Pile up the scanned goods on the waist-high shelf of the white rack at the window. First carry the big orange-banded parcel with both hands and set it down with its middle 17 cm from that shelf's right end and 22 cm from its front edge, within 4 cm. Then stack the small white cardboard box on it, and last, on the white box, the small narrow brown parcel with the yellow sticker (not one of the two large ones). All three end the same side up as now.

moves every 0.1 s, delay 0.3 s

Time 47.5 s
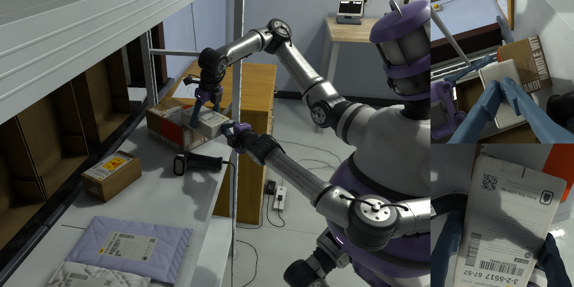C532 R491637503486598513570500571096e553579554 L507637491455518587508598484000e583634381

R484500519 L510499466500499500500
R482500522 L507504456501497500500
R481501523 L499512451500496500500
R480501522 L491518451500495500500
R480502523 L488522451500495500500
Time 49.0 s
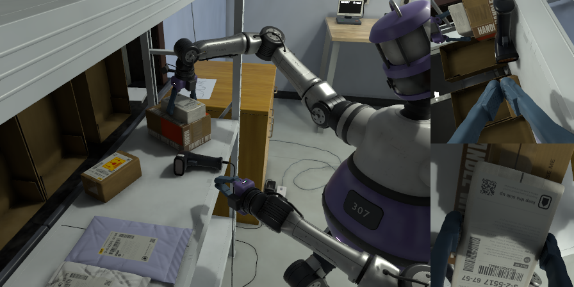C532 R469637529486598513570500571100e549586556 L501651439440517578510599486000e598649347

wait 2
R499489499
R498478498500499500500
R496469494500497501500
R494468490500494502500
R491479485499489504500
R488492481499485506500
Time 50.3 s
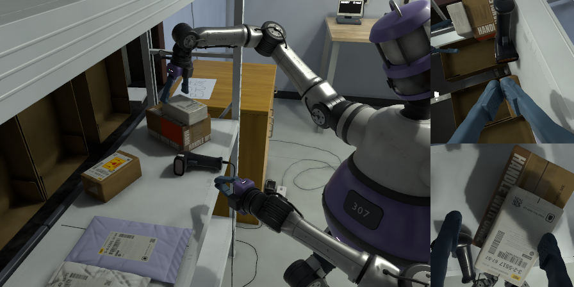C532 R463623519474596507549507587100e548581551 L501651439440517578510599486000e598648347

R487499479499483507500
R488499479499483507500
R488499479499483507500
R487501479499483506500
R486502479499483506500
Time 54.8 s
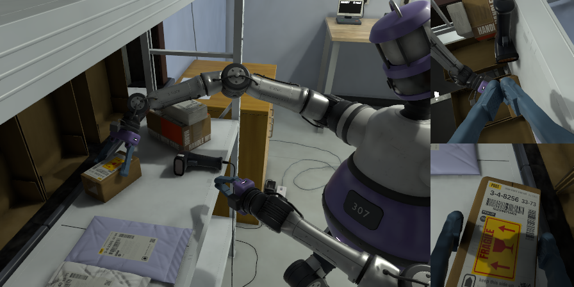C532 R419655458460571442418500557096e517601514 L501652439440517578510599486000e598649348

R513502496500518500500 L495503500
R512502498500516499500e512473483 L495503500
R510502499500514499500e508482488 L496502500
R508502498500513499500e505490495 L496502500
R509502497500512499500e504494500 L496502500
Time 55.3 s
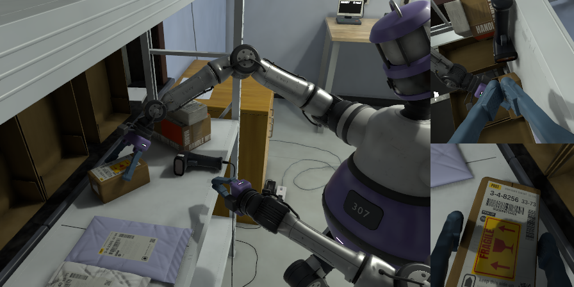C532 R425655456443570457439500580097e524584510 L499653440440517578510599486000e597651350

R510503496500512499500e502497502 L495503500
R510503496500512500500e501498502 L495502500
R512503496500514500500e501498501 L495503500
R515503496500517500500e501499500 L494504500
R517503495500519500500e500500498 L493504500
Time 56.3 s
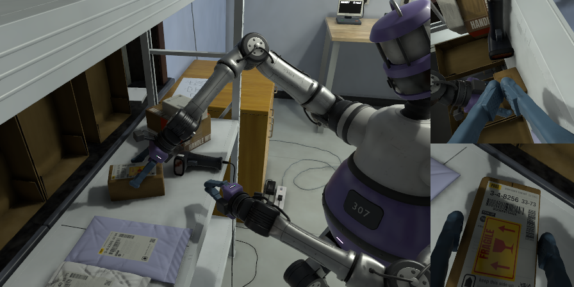C532 R440655452430571494491500600096e527580508 L493655440440517578510599486000e595654356

R535503489500516500500e493511493 L496502500
R534502490499514499500e493511493 L496502499500500500500
R528503492499510499500e495508495 L497501500
R521502494500505500500e496506497 L498501500
R512502496500502500500 L498501500
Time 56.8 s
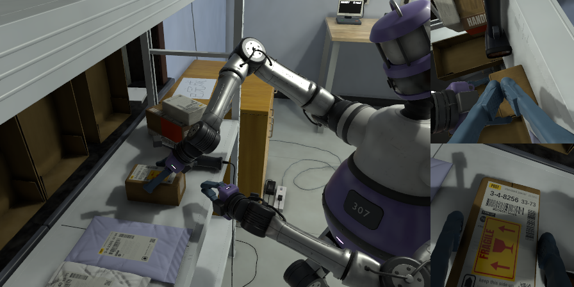C532 R457655447431570516523500597096e524584505 L491657440439517578511598486000e594655358

hold
hold
hold
L494501502
R500501500 L489500504
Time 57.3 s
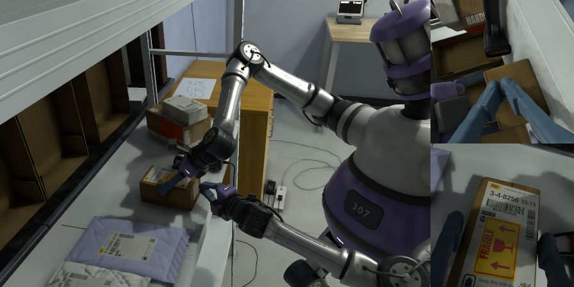C532 R464655445432570521529500596096e523585504 L490657440440517578511599487000e594655359

R501494500e498504505 L493492504
R502484500e498505510 L498483502500500500500
R504474500e502498509 L500474502
R505468500e506491507 L501469502
R506467501 L502467502
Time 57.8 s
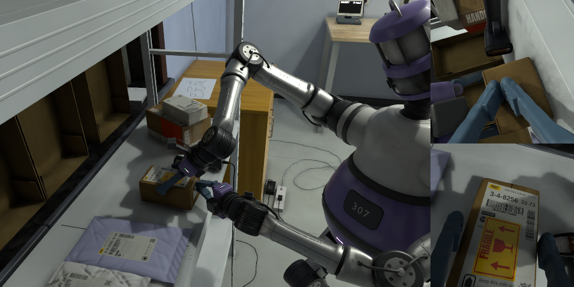C532 R464652445432570521529500596096e523586507 L488654441440517578511598486000e592653362

R506466501 L502467503
R506466503500501500500 L502466504500501500500
R508466505500502500500e505495509 L503466506
R510466511500504499500e502500513 L505467510
R512467517500506499500e505496514 L507468514500501500500
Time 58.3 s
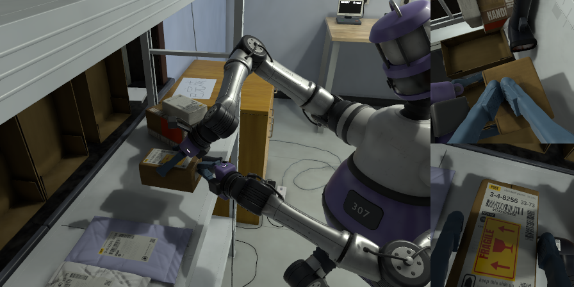C532 R466635447432570521529500596096e527581510 L490637442440518578511598486000e590641358

R515470523500508500500e509492515 L509471519500502500500
R518474528500510500500e510492517 L511474523500503501500e496479506
R518477532500511499500e512491518 L511477526501503501500e496480508
R519478534500511499500e514490519 L511480528501503500500e495483511
R519481535500511500500 L511483530500503500500
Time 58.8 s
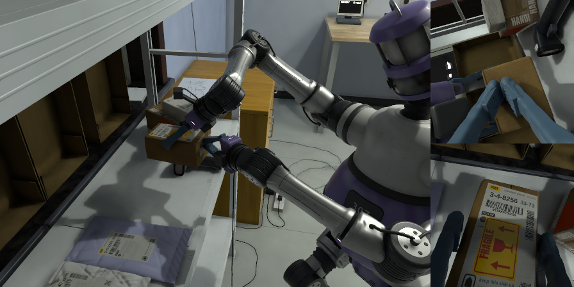C532 R472619457435570528541501591096e530579519 L495621451443518580510598485000e589629359

R518484536500510499500 L511485531500504500500
R517488537501510499500 L509489533500504500500
R516490538501510499500e517495523 L508492534500503500500
R516493538500508499500e523491524 L508494535500503500500
R515494538500508500500e524492524 L508496535500503500500
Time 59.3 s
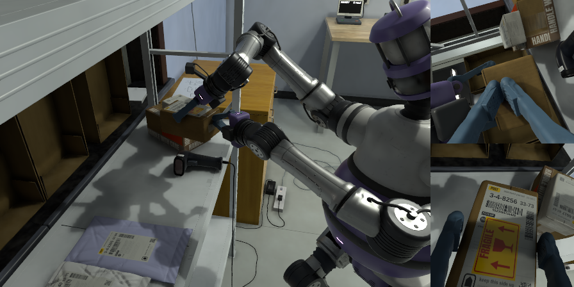C532 R480611477442570540557501582096e537576531 L501613466448518583509598485000e586621366

R514497538500508499500e524493522 L507499535500503500500
R513499535500507499500e524494520 L505501533501503500500
R511503528500505499500e520496516 L505505527501503500500
R509508519501504499500e515496510 L503510519
R506512510e511495504 L501514511500501500500
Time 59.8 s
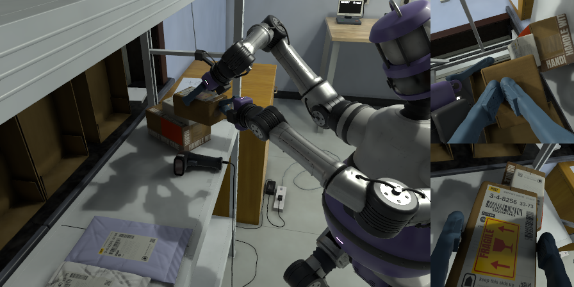C532 R487610498448571548569501573096e549573544 L506611484453518586509598485000e584618377

R504512504e506497502 L500513506
R502508501500500499500 L499507503
R501504500
hold
hold
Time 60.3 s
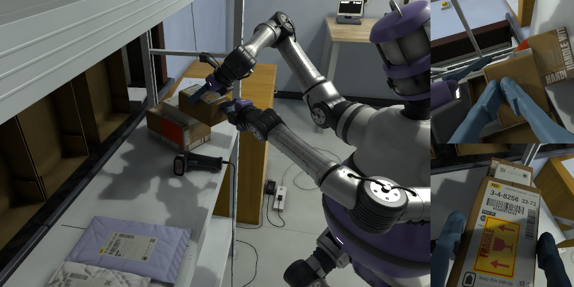C532 R490614504450570550571501570095e554572547 L507617490454517587508598485000e583621381

R494500507 L503498494
R487499515 L507496485500500500520
R482497521 L511496475
R481497523 L514494468500500500540
R480498524 L515493463500500500540
R480500524 L516494461500500500540
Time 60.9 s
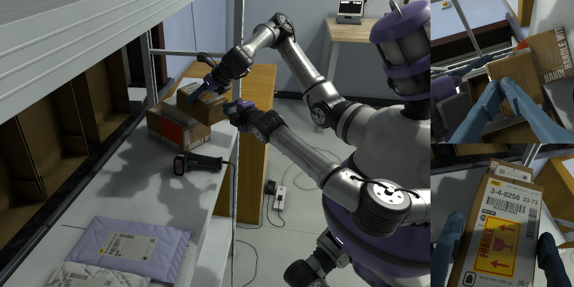C532 R486614508450571550571500570095e554575550 L509616485454518587508598485000e584619373

R479500524 L515495463500501500540
R480500524 L513495467500501500540
R482500521 L509496475500501500517
R486500517501500500510 L507497483
R491500510 L504499492
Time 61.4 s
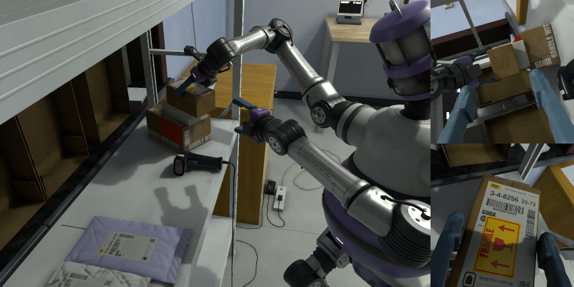C532 R475614521450571550571500570095e554580555 L517613465454517587508599485091e592619353

hold
hold
hold
hold
R503490497
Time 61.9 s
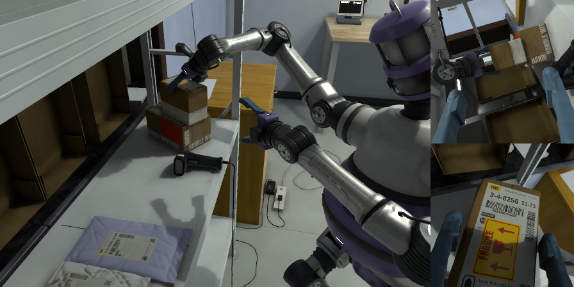C532 R470614527450571550571500570100e553582556 L520612459454517587508599485100e593620349

R506480494
R512475490 L500500499
R518475486
R527477481
R535480476
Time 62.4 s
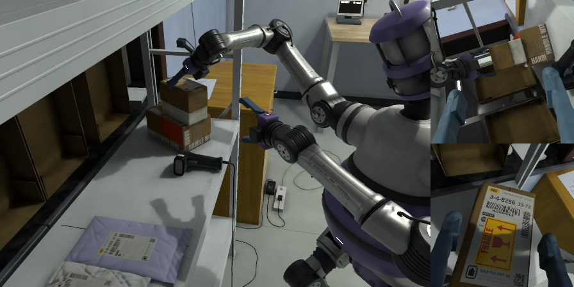C532 R473607524450570551571500570100e555578554 L520612459454517587508599485100e593620349

R537483475e520478490
R535485477e520478489
R528488482
R520491487
R510496493
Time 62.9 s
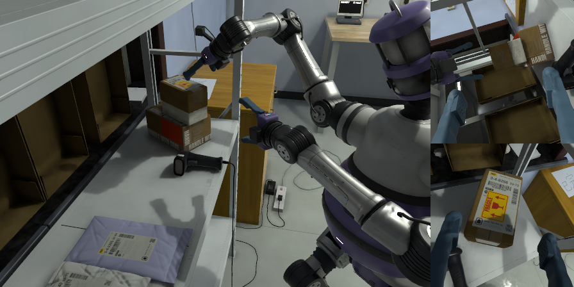C532 R490596512450570551571500571100e564568549 L520612459454517587508599485100e593620349

hold
hold
hold
hold
hold
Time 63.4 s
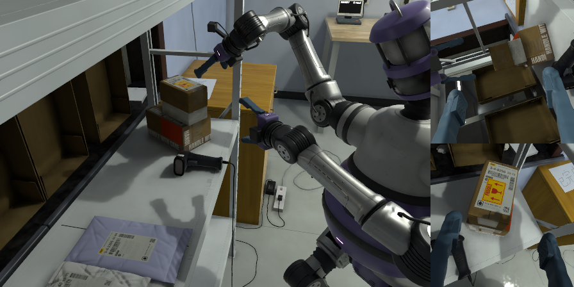C532 R496594509450570551571500570100e566565548 L520612459454517587508599485100e593620349

hold
hold
hold
hold
hold
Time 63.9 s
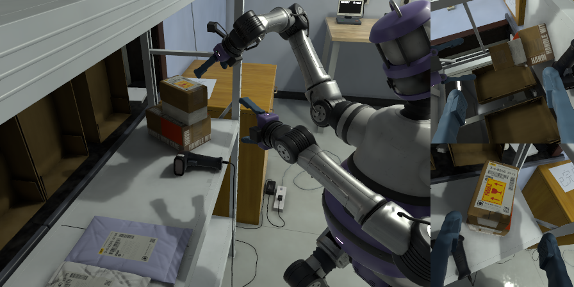C532 R496594509450571551571500570100e566565548 L520612459454517587508599485100e593620349

hold
hold
hold
hold
hold
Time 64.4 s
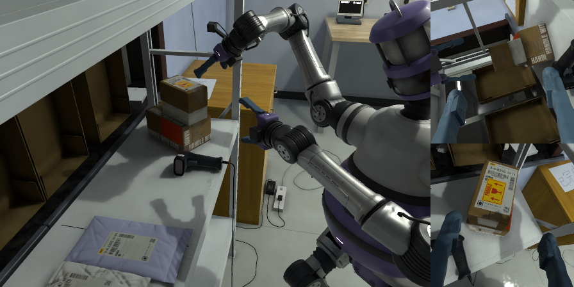C532 R496594509450571551571500570100e566565548 L520612459454517587508599485100e593620349

done
